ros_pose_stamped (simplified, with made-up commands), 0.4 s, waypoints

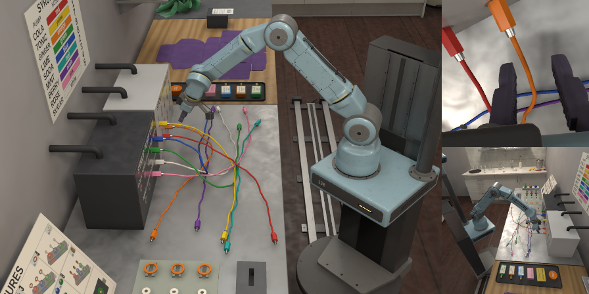R 404 -540 101, 22 -36 -91, -85 -52 0, 30. Base. Camera 1356 788 1128, -53 -62 -58, -74 67 -3
pose: {position: {x: 0.4042, y: -0.5397, z: 0.1010}, orientation: {x: 0.852, y: -0.477, z: 0.190, w: 0.106}}
gripper: {position: 0.0304}
base: {forward: 0.0000, left: 0.0000, turn_left: 0.000}

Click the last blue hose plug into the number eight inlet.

pose: {position: {x: 0.3655, y: -0.5465, z: 0.1009}, orientation: {x: 0.724, y: -0.655, z: 0.162, w: 0.146}}
base: {forward: -0.0001, left: -0.0001, turn_left: 0.000}
